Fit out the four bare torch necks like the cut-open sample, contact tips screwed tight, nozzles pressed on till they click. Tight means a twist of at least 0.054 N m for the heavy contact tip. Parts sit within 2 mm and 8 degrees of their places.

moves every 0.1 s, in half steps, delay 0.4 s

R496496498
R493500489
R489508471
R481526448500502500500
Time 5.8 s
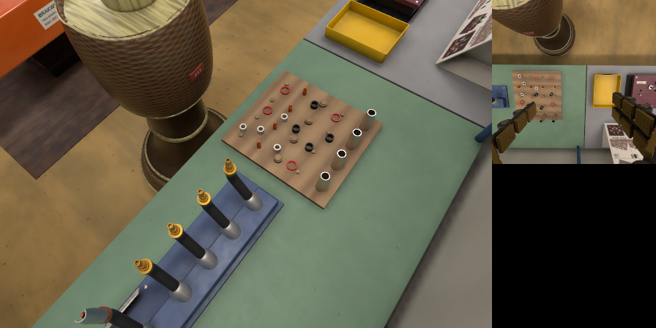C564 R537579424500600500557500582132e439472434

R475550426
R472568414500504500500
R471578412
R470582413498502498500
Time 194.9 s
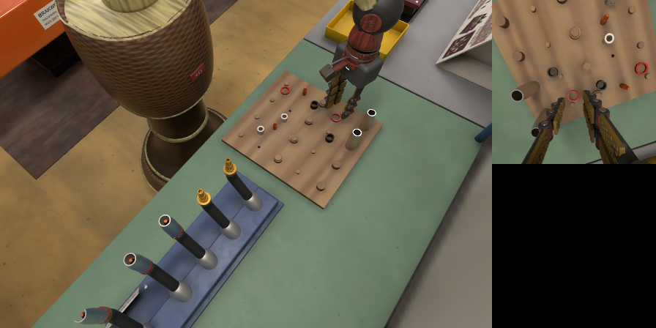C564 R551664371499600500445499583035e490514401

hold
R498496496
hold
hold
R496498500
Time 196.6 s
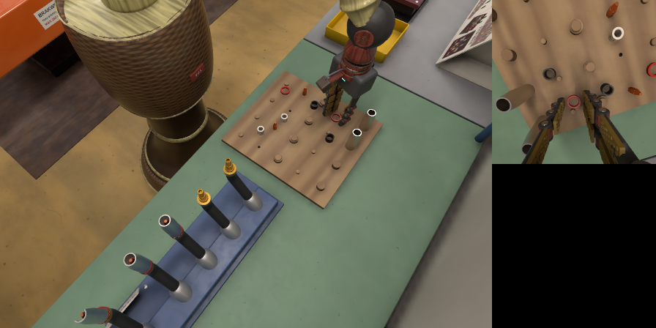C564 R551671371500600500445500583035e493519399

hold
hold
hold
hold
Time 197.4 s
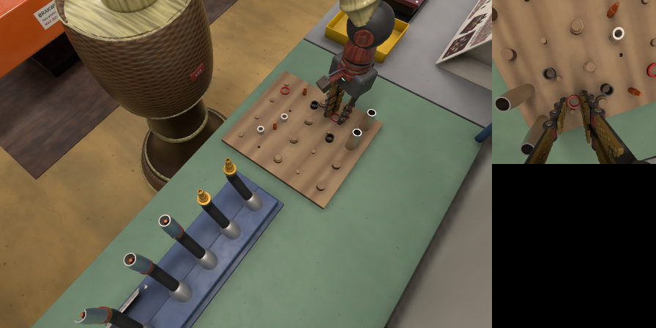C564 R551671371500600500444500583025e493519399

hold
R496476498
R492454497
R476428480
R454418464
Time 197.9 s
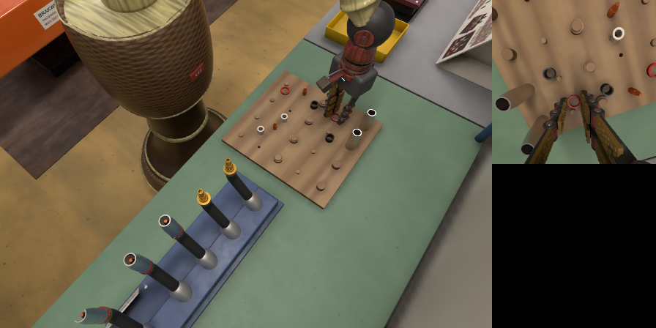C564 R551671371500600500444500583025e493519399

R439416448
R428422439500498500500
R421430431
R417434430
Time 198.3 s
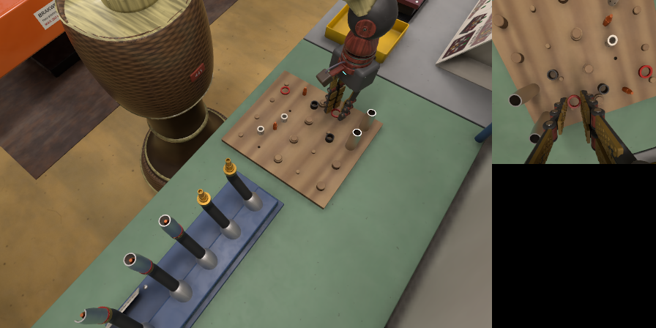C564 R549663369500600500444500583025e489513400

R415440428
R415442426500498504500
R415444426
R411448426
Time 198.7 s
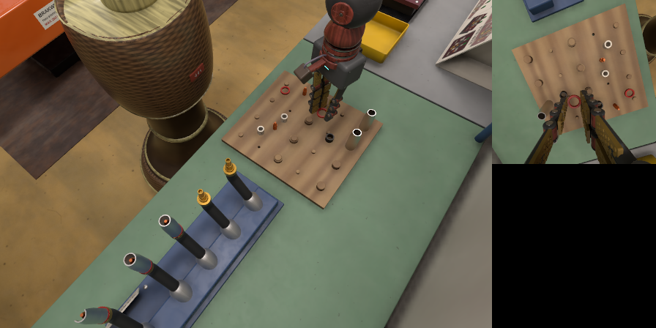C564 R535647357501600500443501582025e474501398

R410452424
R410454422498498500500
R410458422
R408462422
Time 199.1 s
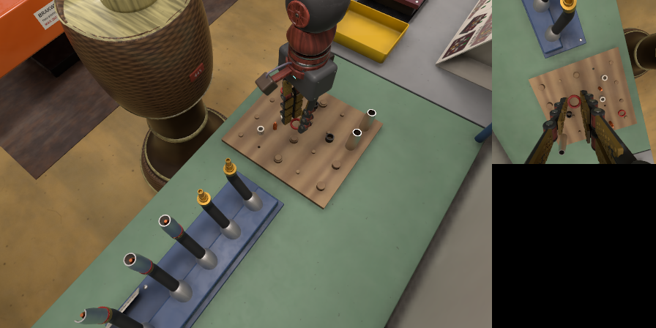C564 R515634340501600500443500582025e459493394

R406468423
R408474420500498502500
R411488426
R421500433
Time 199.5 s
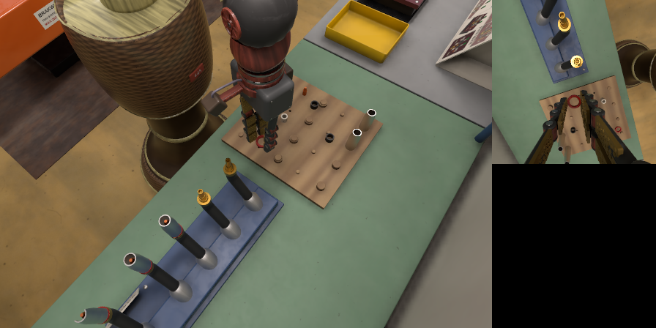C564 R497625323501600500442501582025e448490391

R443516455
R469524475
R487518493
hold
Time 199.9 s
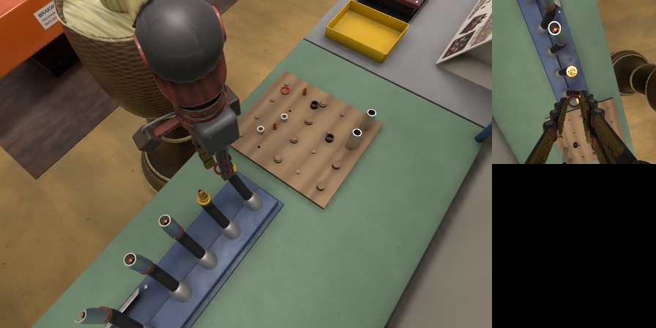C564 R480621309501600501441500581025e443491386

hold
hold
hold
hold
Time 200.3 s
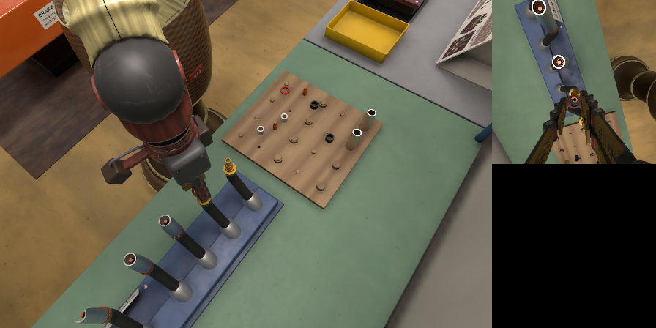C564 R472626302500600501441500581025e441493381

R500496504
R503496506
hold
hold
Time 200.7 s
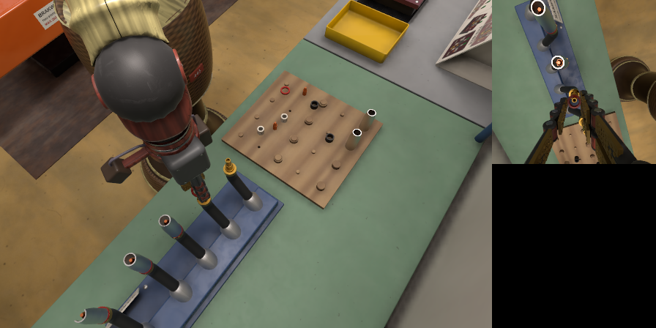C564 R472625302500600500441500581025e441493380

hold
R498516502
R498534502
R498542504
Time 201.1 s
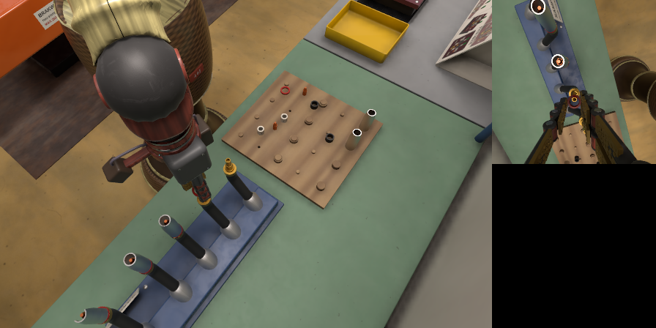C564 R472625302500600500441500581025e441493381

R498536502498500500500
R498528504
R498520504
R500508504
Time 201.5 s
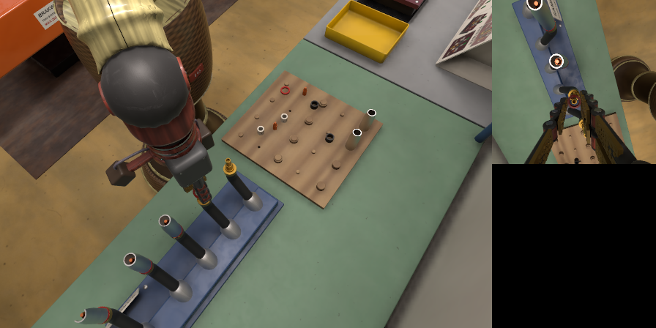C564 R472629302500600501441500581025e442495379

hold
hold
R498498502500500500515
R498498502500500500511
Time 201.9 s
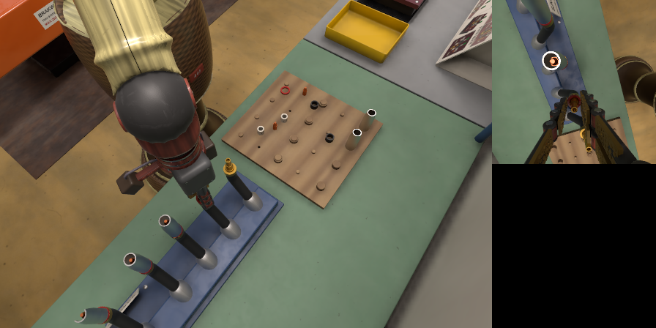C564 R472636302500600500441500581025e443498376

hold
hold
hold
hold
hold
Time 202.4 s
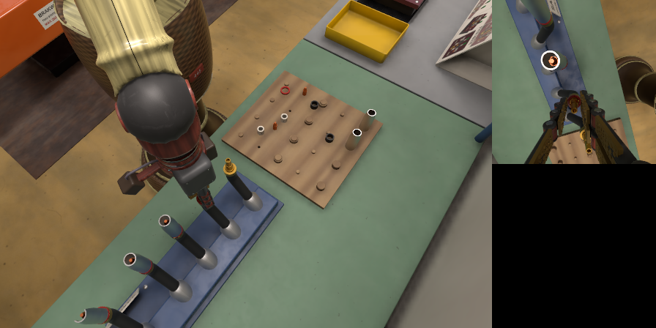C564 R472637302500600500441500581025e443498376

hold
hold
hold
R500472502
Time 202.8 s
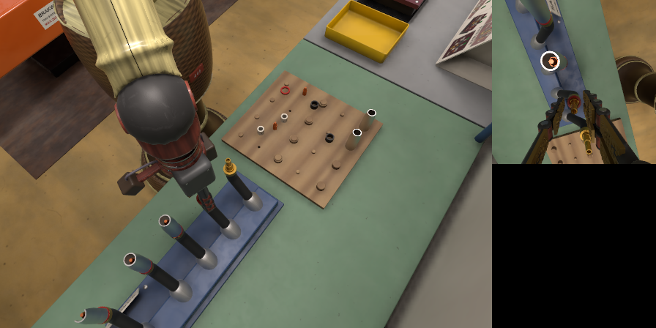C564 R472637302500600500441500581036e443498376

R505448506500498500500
R524428520500488500500
R548430540500476500494
R578454559500468500500
R599488573500464502500
R608512580502458500500
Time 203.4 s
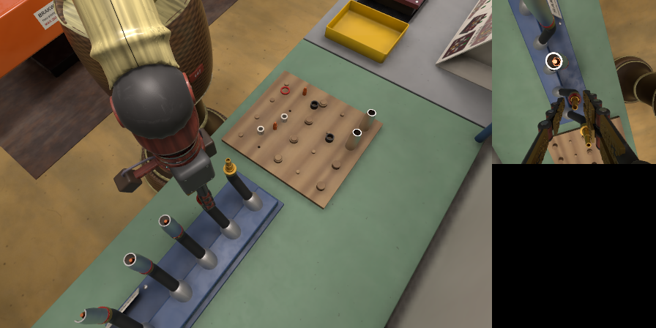C564 R472632302500600500441500581036e442496378

R608520580502456498500
R604524580502456498500
R604528578500454498500
R604532576500454498500
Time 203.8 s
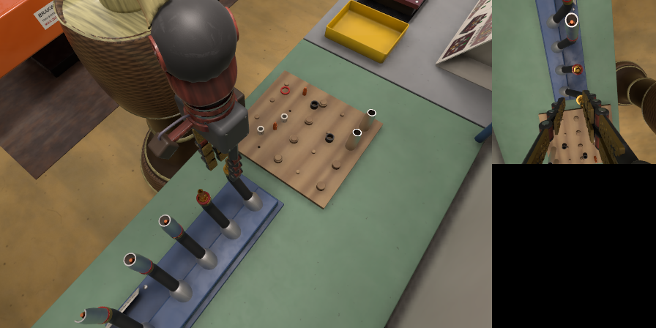C564 R487623313499600499425500567031e447491387

R604538576502456498500
R602544577502458498500
R599552573502460498500
R589560568502464498500
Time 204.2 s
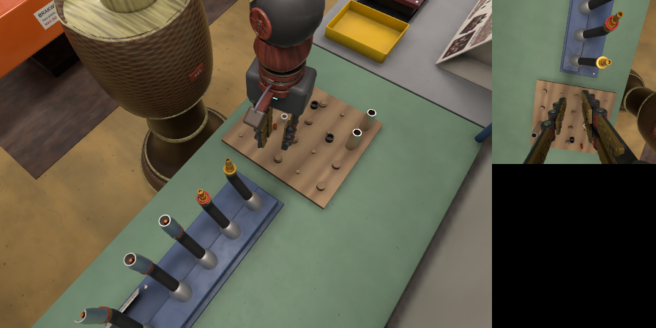C564 R513629332499600499406500535030e460494393

R578566557502470498500
R550560539
R524548520500494496500
R507526505
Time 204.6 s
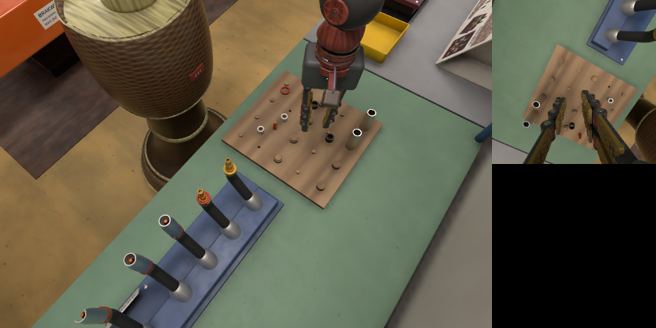C564 R532638345499600500400499509030e471499395

hold
hold
hold
hold
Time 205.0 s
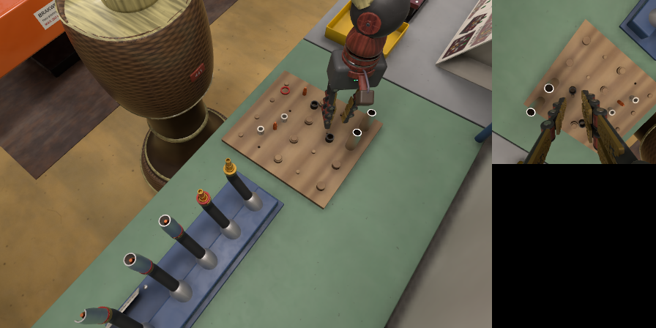C564 R544651354499600500400499495030e482507395

hold
R496496498
hold
R496496498
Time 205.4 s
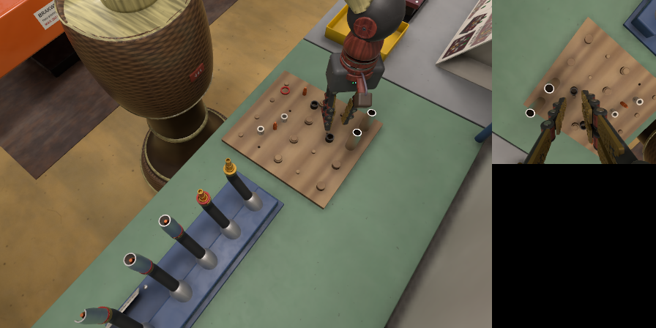C564 R545652354500600500400500495030e482508395

hold
hold
R500500500
R500504500
R498514500
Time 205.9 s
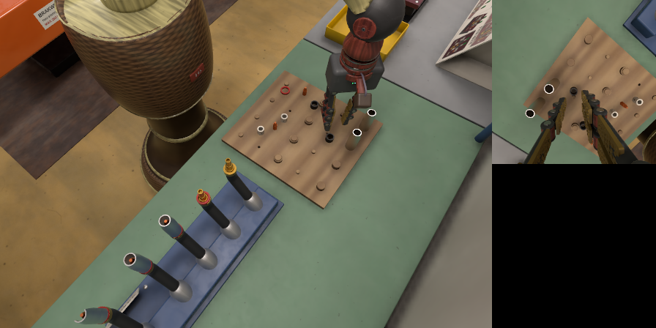C564 R544652354500600500400500495030e482508395

R498524498
R496540498
R496552500
R498556500500500500500
R498548500
